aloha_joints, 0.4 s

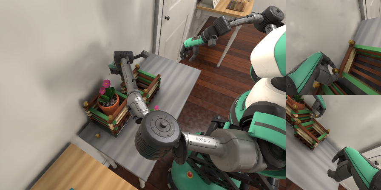R joints 129 67 -98 134 79 -73 57, 444 -150 1004, 0 0 -100, 97 23 0, 15, tips 15 26 124, 15 68 126, 6 43 74, -10 40 66, -22 39 60. L joints 120 39 -108 80 96 -54 15, 656 146 964, -3 4 -100, -89 45 5, 7, tips 16 -31 124, 17 -61 125, 7 -45 63, -10 -43 56, -22 -42 50. Torso joints 187. Base. Camera 242 513 1514, 37 -49 -79, -80 -60 0
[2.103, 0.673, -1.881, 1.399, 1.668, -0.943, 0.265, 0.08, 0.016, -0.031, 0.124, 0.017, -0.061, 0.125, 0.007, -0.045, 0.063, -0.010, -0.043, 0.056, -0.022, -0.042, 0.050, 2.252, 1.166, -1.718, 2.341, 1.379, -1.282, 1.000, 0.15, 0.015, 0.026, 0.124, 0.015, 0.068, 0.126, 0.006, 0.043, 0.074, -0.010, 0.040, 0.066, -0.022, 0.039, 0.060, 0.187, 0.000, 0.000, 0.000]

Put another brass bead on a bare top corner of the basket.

[2.084, 0.661, -1.892, 1.394, 1.647, -0.940, 0.274, 0.00, 0.018, -0.048, 0.118, 0.018, -0.046, 0.120, 0.007, -0.045, 0.062, -0.010, -0.043, 0.056, -0.021, -0.041, 0.051, 2.252, 1.166, -1.718, 2.341, 1.379, -1.282, 1.000, 0.15, 0.016, 0.026, 0.124, 0.015, 0.068, 0.126, 0.006, 0.043, 0.074, -0.010, 0.040, 0.065, -0.021, 0.039, 0.060, 0.187, 0.000, 0.000, 0.000]
